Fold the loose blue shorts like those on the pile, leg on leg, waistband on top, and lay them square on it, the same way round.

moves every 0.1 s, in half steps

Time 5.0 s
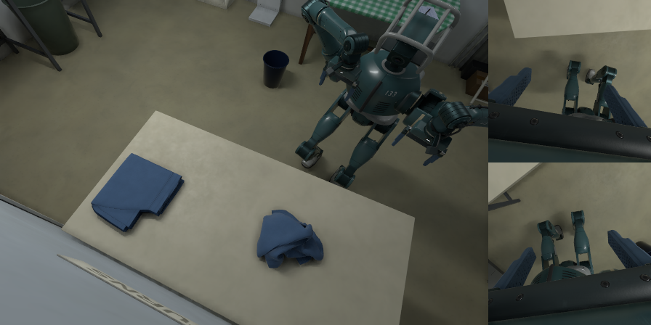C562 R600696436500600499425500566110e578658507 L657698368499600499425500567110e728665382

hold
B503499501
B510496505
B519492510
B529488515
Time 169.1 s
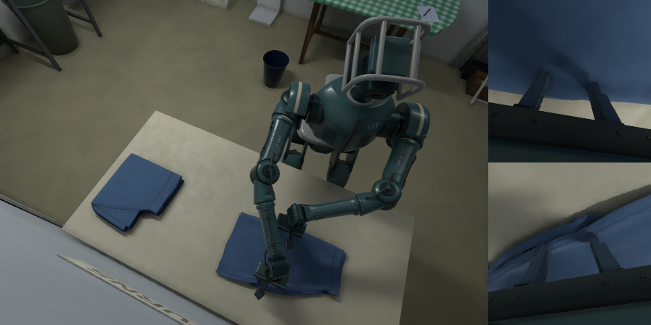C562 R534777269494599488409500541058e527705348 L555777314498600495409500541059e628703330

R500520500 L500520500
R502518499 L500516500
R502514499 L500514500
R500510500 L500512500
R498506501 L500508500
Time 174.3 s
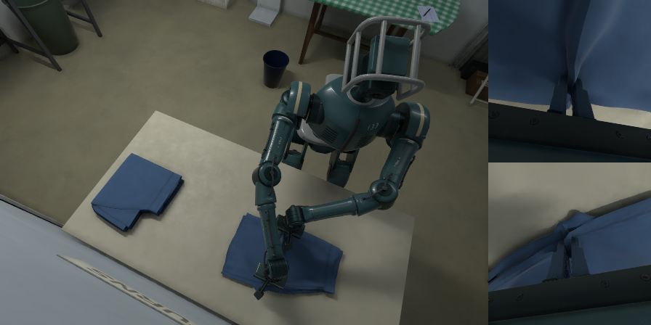C562 R534781269494599488409500541007e529708348 L555780314498600495409500541009e627706331

R500504500
R500504500500500500497 L500504500500500500497
hold
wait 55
R500498500 L500500500
R500492500 L500492500
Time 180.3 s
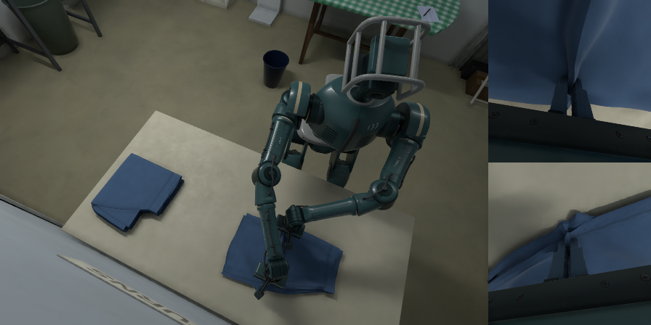C562 R535781269494599487409500541005e529708348 L555780314498600495409500541008e627706331

R499482498498500501500 L502482499500500503500
R499472498 L502474499
R500466500497500502500 L500468500500500503500
R500464500496500501500 L500466500500500503500
R498464501496500501500 L500464500500500503500
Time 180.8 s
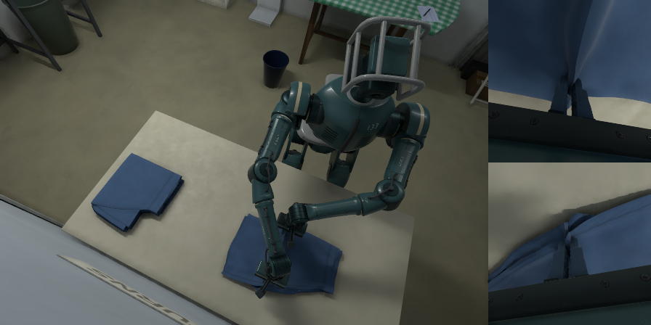C562 R534773269493599485409500541005e525703349 L555773314495600494409498541008e629701329

R500464500 L500464500500500503500
R500464500498500501500 L500464500500500503500
R500462500497500502500 L500464500500500503500
R500462500497500502500 L500464500500500503500
R500464500 L500466500500500503500
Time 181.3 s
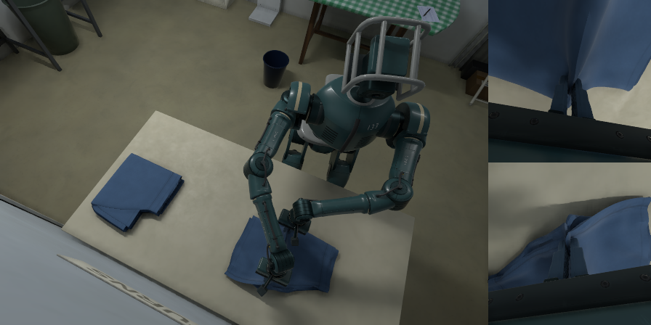C562 R534763269492598482409500541005e521698351 L555763314493600494409496541008e632696328

R502468499496500501500e492478503 L502466499
R500472500e492476506 L502472499498500501500
R499476498498500501500 L500478500
R499484498 L498484501500500503500
hold
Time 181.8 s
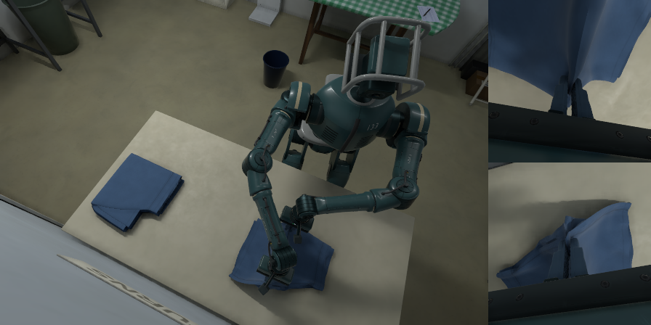C562 R534756268491598480409500541005e520693352 L555756314491599493409495541008e634692327

hold
hold
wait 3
R500494500498500501500 L500494500
R500488500 L500488500498500501500
R500480500498500501500 L500482500
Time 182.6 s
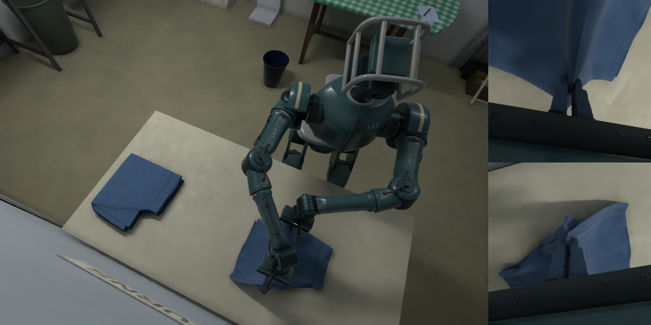C562 R534754268490597479409500541005e520692352 L555754314490599492409494541008e634691327

R500476500496500501500 L500476500500500503500
R500470500 L500470500498500504500
R500466500497500502500 L500466500498500504500
R500462500497500502500 L500462500498500504500
R500458500496500501500 L500458500498500504500
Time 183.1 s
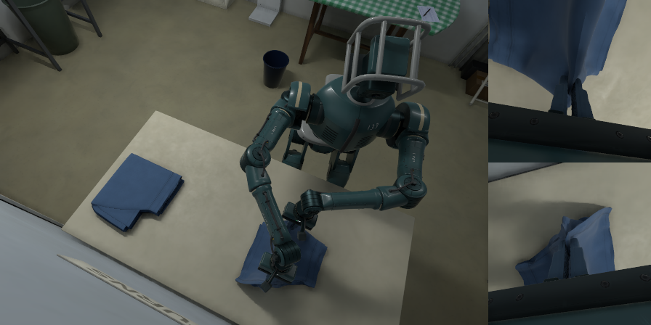C562 R534746268489596476409500541005e518688353 L555746314487599490409492541008e636687327

R500456500494502502500 L500456500498500504500
R500456500495500503500 L502454499498500504500
R500456500495500503500e499472508 L500456500498500504500
R500456500 L500456500498502504500
R500456500497500502500 L501456502498502504500
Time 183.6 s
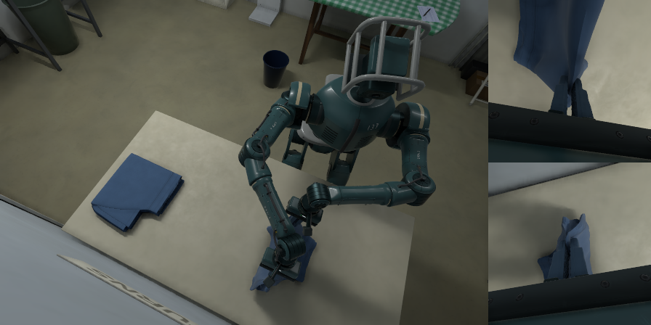C562 R534734268487595472409500541005e517681355 L555734314483598488410490542008e639681327

R502456499495500503500 L500456500498500504500
R502456499494500502500 L500456500499498506500
R500456500494500502500 L500456500497500507500
R498456501495500503500 L500456500496500505500
R500456500495500503500 L500456500498500504500
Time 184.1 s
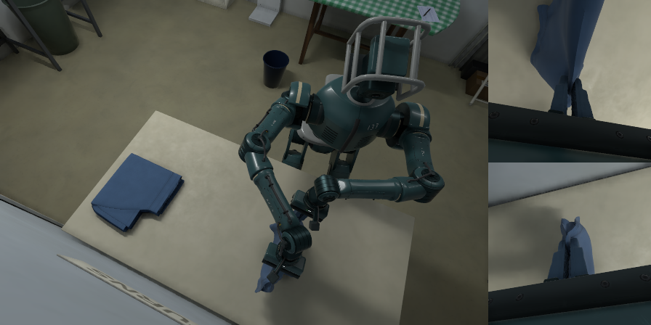C562 R534723268485593467409500541005e517676357 L555723314479597487410486542008e641675328

R500456500494500502500 L500454500498500504500
R500456500e505476507 L500456500498500504500
R500460500497500502500 L500460500498500504500
R502464499495500503500 L500464500498500504500
R500470500 L500470497498500504500
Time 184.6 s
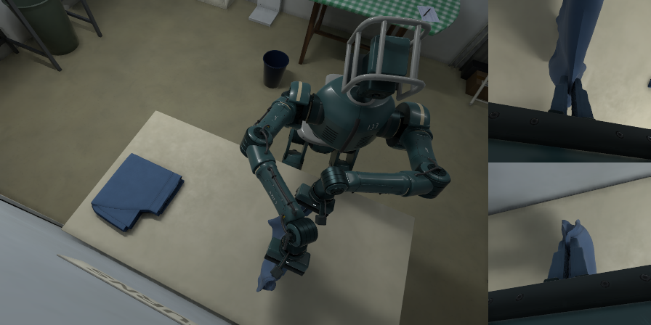C562 R534710268483592463409500541005e518671359 L555710314475596484411484542008e642670329

R500474500496500501500 L500474500
R500482500 L500480500498500501500
R499486498498500501500 L498486501498500501500
L500492500
hold
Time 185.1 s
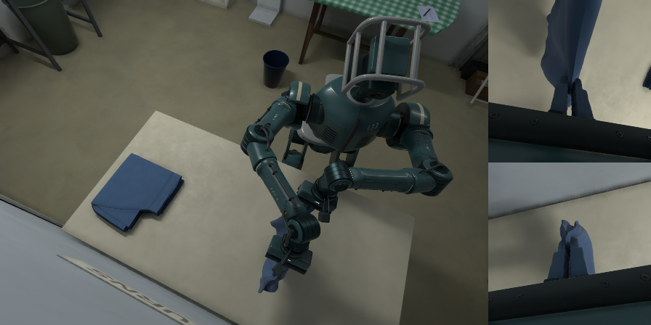C562 R534706268483591461409500541005e518669359 L555706314474595483411483542008e643668330

hold
hold
hold
hold
hold
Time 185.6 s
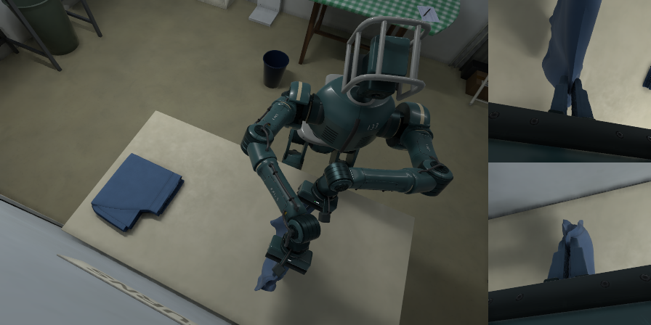C562 R534706268483591462409500541005e518669359 L555706314474595483411483542008e643668330

hold
hold
hold
hold
hold
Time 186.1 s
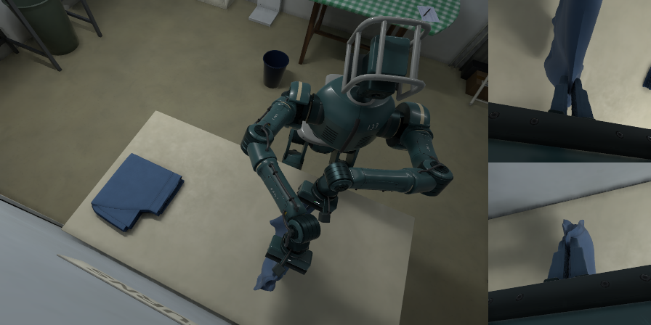C562 R534706268483591462409500541005e518669359 L555706314474595483411483542008e643668330

hold
hold
hold
hold
hold
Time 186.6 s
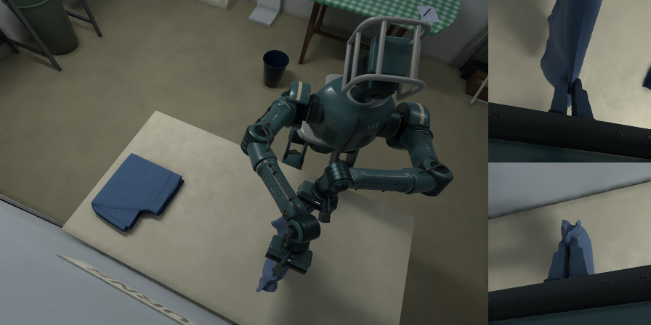C562 R534706268483591462409500541005e518669359 L555706314474595483411483542008e643668330

hold
hold
hold
hold
hold
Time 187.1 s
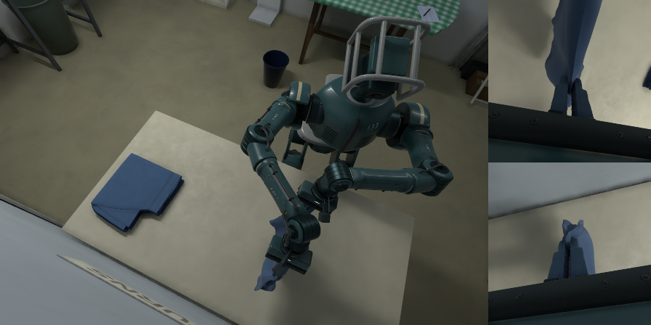C562 R534706268483591462409500541005e518669359 L555706314474595483411483542008e643668330

hold
hold
hold
hold
hold
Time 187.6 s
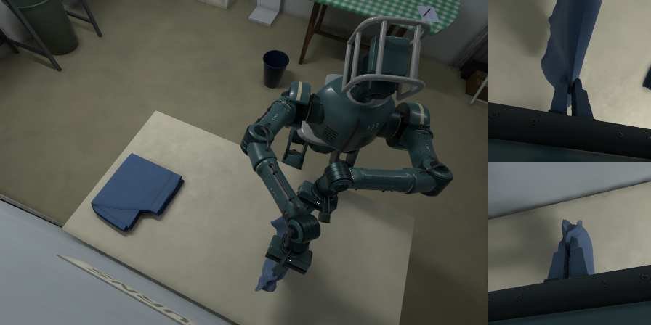C562 R534706268483591462409500541005e518669359 L555706314474595483411483542008e643668330

hold
hold
hold
hold
hold
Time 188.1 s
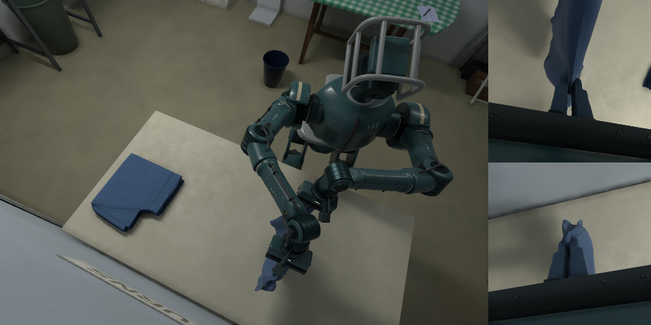C562 R534706268483591462409500541005e518669359 L555706314474595483411483542008e643668330

hold
hold
hold
hold
hold
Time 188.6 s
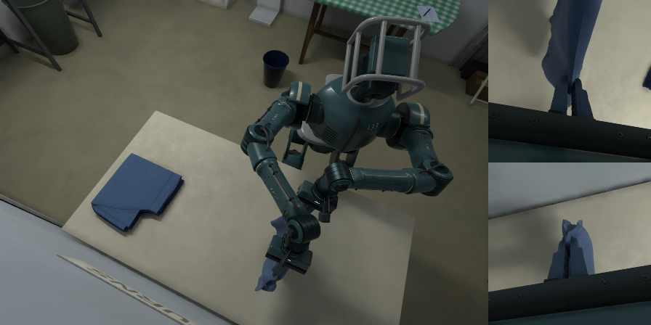C562 R534706268483591462409500541005e518669359 L555706314474595483411483542008e643668330

hold
hold
hold
hold
hold
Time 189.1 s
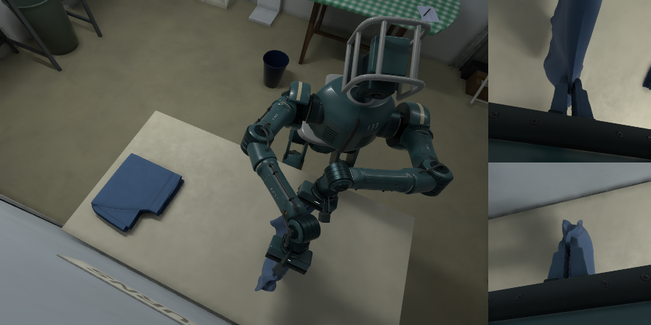C562 R534706268483591462409500541005e518669359 L555706314474595483411483542008e643668330

hold
hold
hold
hold
hold
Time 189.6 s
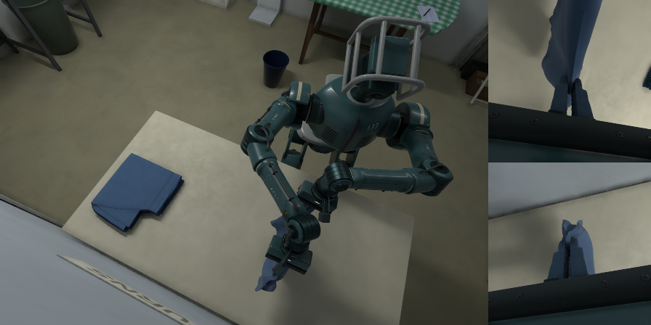C562 R534706268483591462409500541005e518669359 L555706314474595483411483542008e643668330

B499497500
B499494500
B498490500
B497487500
B496484500
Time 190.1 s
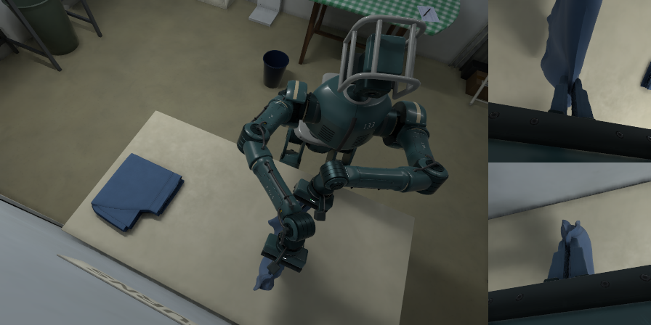C562 R531706270483591462409500541005e514669361 L551706316474595483411483542008e639668331

B496481500
B495479500
B495476500
B494473500
B494471500
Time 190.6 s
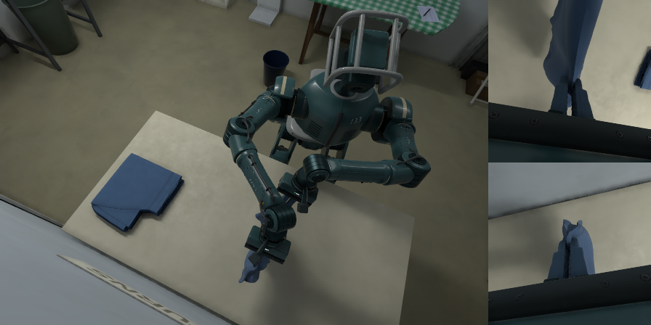C562 R519706275483591462409500541005e503669366 L540706321474595483411483542008e627668337

B493469500
B493467500
B492466500
B492465500
R501498502 B492463500
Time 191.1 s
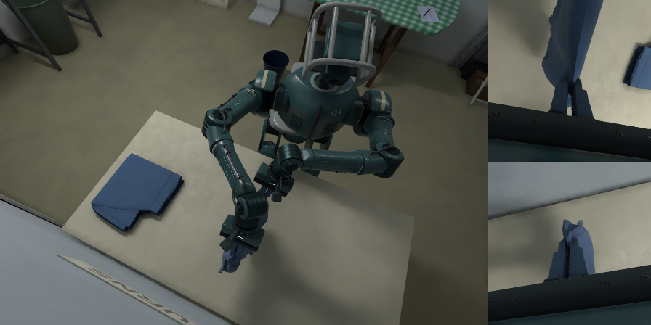C562 R504706282483591462409500541005e486669374 L524706328474595483411483542008e610668345

B492462500
B492462500
B492462500
B491462500
B491463500
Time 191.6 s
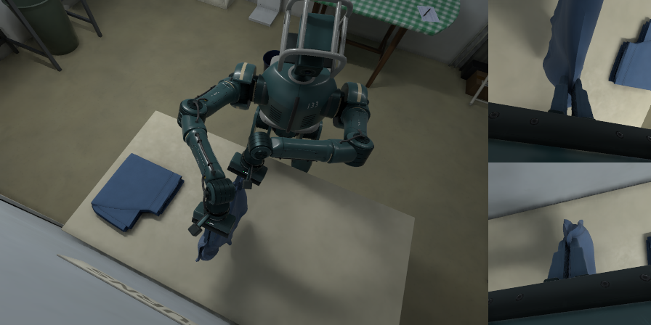C562 R482706292483591462409500541005e465669383 L502706338474595483411483542008e590668354

B492464500
B493464500
B493465500
B492467500
B492469500
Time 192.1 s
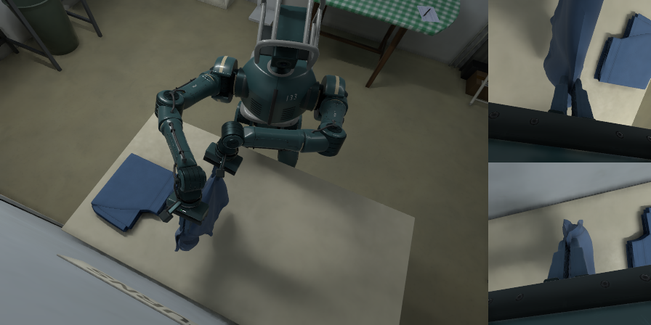C562 R463706301483591462409500541005e447669391 L484706346474595483411483542008e572668362

B494471500
B495473500
B495475500
B495477500
B495481500
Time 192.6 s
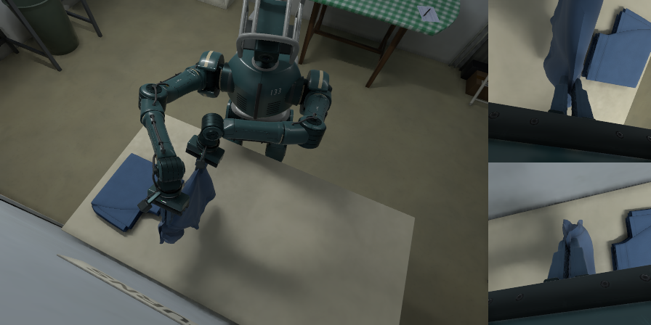C562 R450706307483591461409500541005e433669398 L470706353474595483411483542008e558668368

B496484500
B497487500
B498490501
B499493500
B499496500
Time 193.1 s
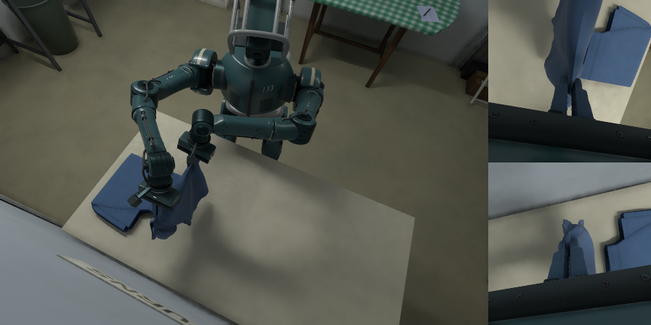C562 R443706310483591461409500541005e427669400 L464706356474595483411483542008e552668371

hold
hold
hold
hold
hold
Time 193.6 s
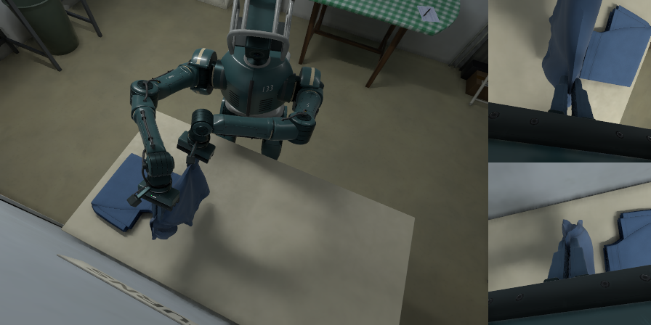C562 R443706310483591461409500541005e427669401 L464706356474595483411483542008e552668371

hold
hold
L500500500
hold
hold
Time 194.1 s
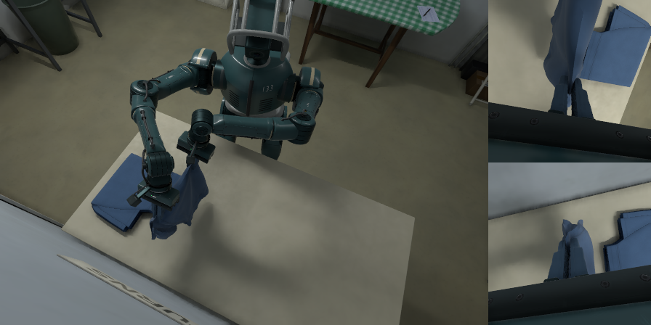C562 R443706310483591461409500541005e427669401 L464706356474595483411483542008e551668371

hold
hold
hold
hold
hold
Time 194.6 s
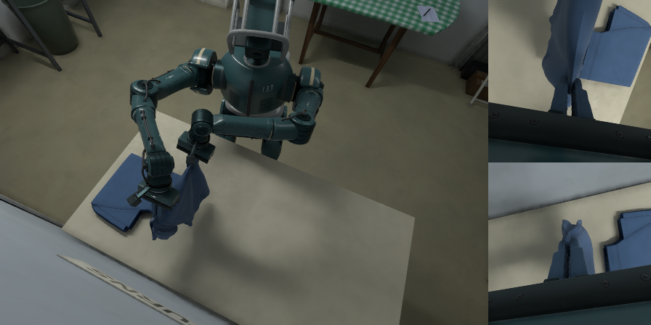C562 R443706310483591461409500541005e427669401 L464706356474595483411483542008e551668371

R498504501499500498500 L498502501
R497510502498500497500 L497508502
R495518503495498493500 L495516503
R493522505494498492500 L495520506
R490526507495498489500 L491524509499500498500
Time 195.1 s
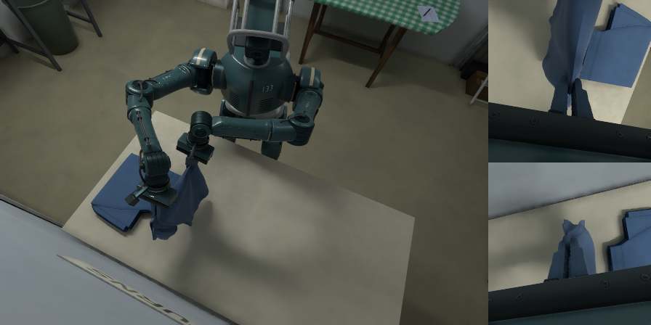C562 R442710311488590458408506540005e422671403 L463710357474595483411483542008e551670371

R490530507494496487500 L490530507
R490532507491496487500 L490532507
R490534507491496487500 L489530508502500499500
R490532507492496486500 L489530508
R490532507492496486500 L490530507499500498500
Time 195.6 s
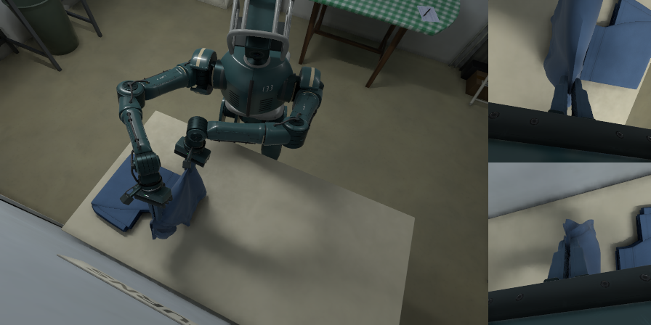C562 R439719313501588452409521535005e412678408 L459719358476596484411484542008e548673371

R490530507491498487500 L490530507
R490530507492498489500 L490530507
R490532507494496487500e476520522 L490530507
R490532507494496487500 L490530507500500497500
R490526507492498489500 L491526509
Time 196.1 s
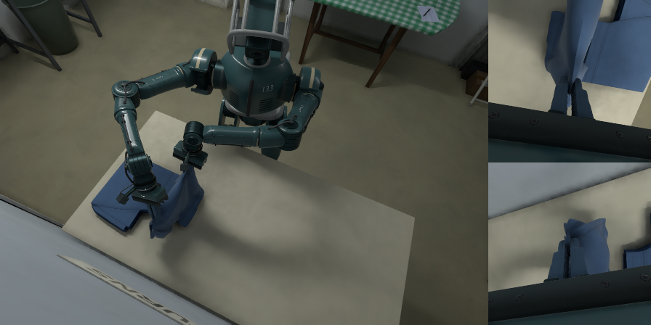C562 R436728314513583446411534531005e404685414 L457728360477596484410486542008e544677371

R492522506493498490500 L493522507
R495516503495498493500 L495516503
R497512502497498495500 L497512502
hold
R498502501
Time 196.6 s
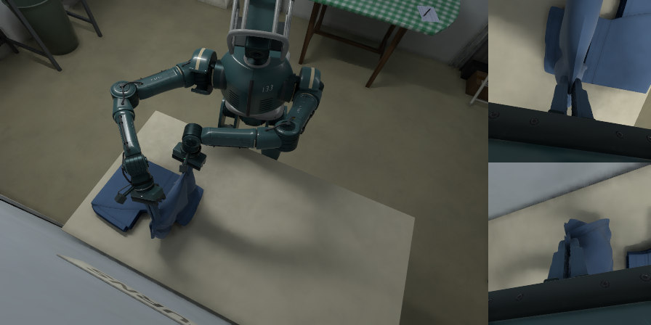C562 R435731315518581443413539529005e401689418 L455731361477596484410486542008e543679371

hold
hold
hold
hold
hold
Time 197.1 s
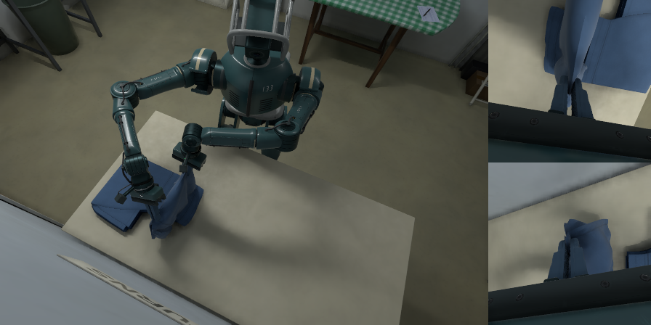C562 R435731315518581444412539529005e401689418 L455731361477596484410486542008e543679371

hold
hold
hold
hold
hold
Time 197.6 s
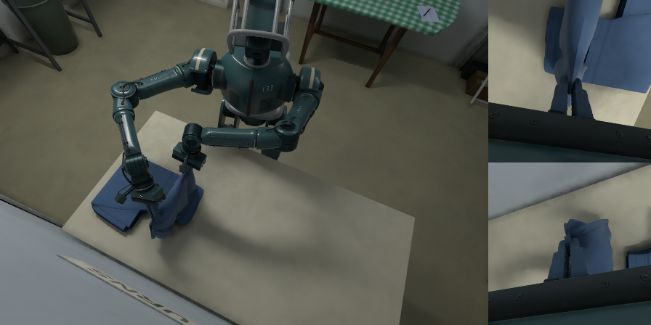C562 R435731315518581444412539529005e401689418 L455731361477596484410486542008e543679371

hold
hold
hold
hold
hold
R502500499 L502500499
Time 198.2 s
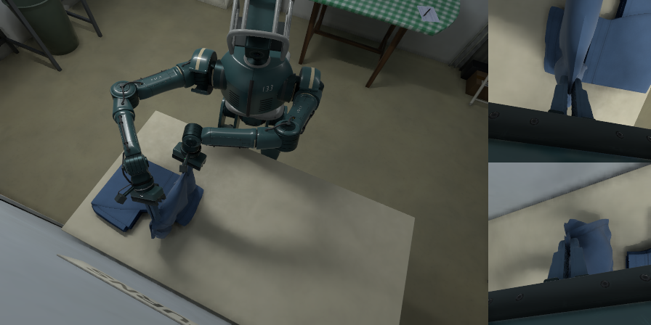C562 R435731315518581444412539529005e401689418 L455731361477596484410486542008e543679371

R506500498 L506500498 B500498500
R509500496 L509498496 B499496499
R513498494 L513498494 B499494499
R517498493 L517498493 B499492498
R524500488500498500500 L520500491 B498490498
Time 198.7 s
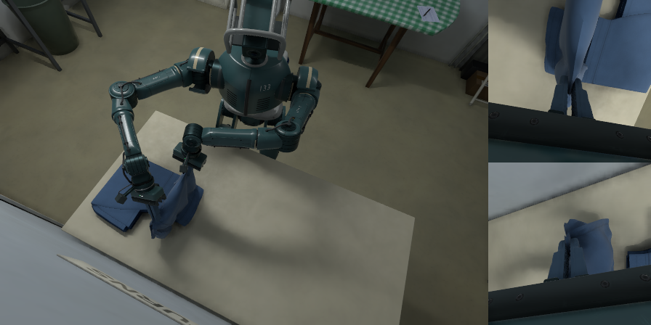C562 R435731315517581444413539529005e400689417 L456731361477596484411486542008e543679370

R525500487 L525500490500498500500 B498489498
R528498488 L528500490 B498488498
R532498487 L530498487 B498487497
R533500484e518492480 L531500485 B497485497
R533500484499498498500e518494480 L532500487499498498500 B497485497
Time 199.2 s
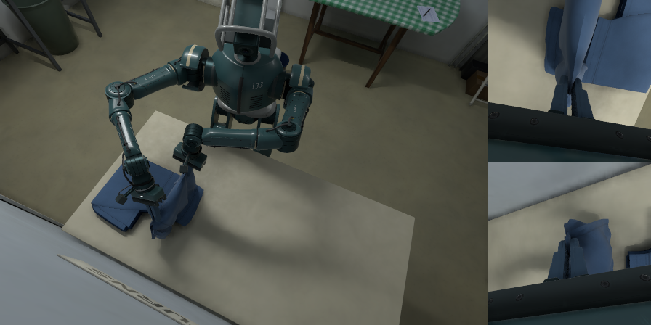C562 R435731315517581444413539529005e397688416 L456731361477596484411486542008e543679370

R534498486e520496476 L532500487 B497485497
R534500486 L533498484500498500500 B497485497
R533498484498498501500 L531498485 B498485498
R531500485 L529498489 B498486498
R530500487 L528500488 B498488497
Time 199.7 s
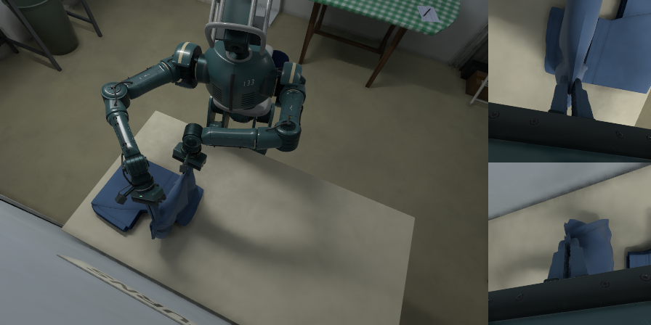C562 R435731315518581444413539528005e394687415 L456731361477596483410486542008e543678371

R526498489 L526500489 B498489497
R522498489 L523498491500498500500 B498490498
R519500492500498500500 L517498493 B498491499
R514500492 L513498494 B499493499
R511498495 L509500496 B499496499
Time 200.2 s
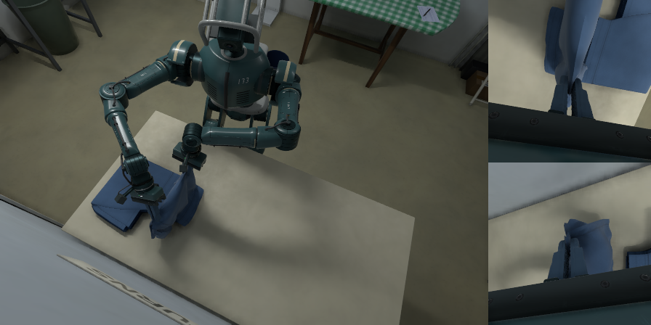C562 R435731315518581444412539528005e393687414 L456731361477596483410486542008e543679372

L506500498
R502498499 B500499500
R502498499 L503498500
R503500498 L503500498 B500498500
R508500497 L506500498 B499497499
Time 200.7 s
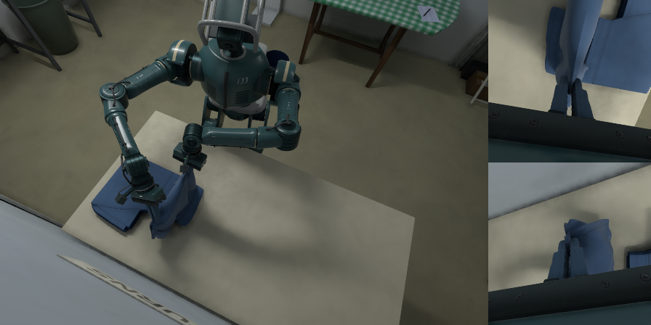C562 R435731315518581444412539528005e393687414 L456731361477596483410486542008e543679372

R509500496 L508498497 B499496499
R509500496 L509498496 B499496499
R511500495 L513500494 B499495499
R513500494 L514500495 B499494499
R515498494 L514498495500498500500 B499493499
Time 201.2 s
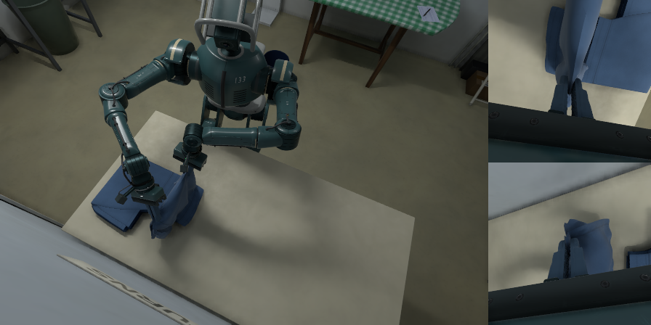C562 R435731315518581444413539529005e393687414 L456731361477596483410486542008e543679372

R517500493 L515498494 B499493499
R519500492e515492490 L519500492 B499492498
R520500491500498500500 L520500491 B499491498
R520498491 L519500492 B498491498
R520500491 L519500492 B498491498
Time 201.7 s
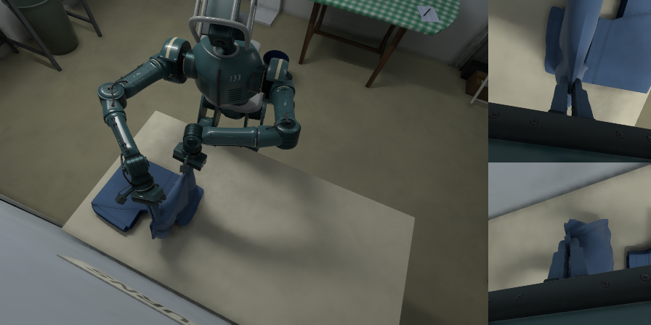C562 R435731315518581444413539529005e392687413 L456731361477596483410486542008e543679373

R524498488 L523498491500498500500 B498490498
R524498488 L523498491 B498490498
R522500489 L520498491 B498490498
R522498489498498501500 L522498489 B499490498
R525498490 L523500491 B499490498
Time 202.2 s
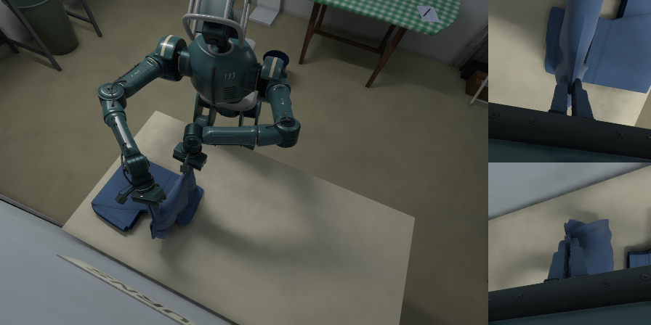C562 R436731315518581444412539528005e392687413 L456731361477596483410486542008e543680375

R524500488 L523500491 B498490498
R524500488 L523500491500498500500 B498489498
R522498489 L521498492 B498490498
R520500491 L520500491e520494503 B498490499
R522500489499498498500 L520500491 B498491499
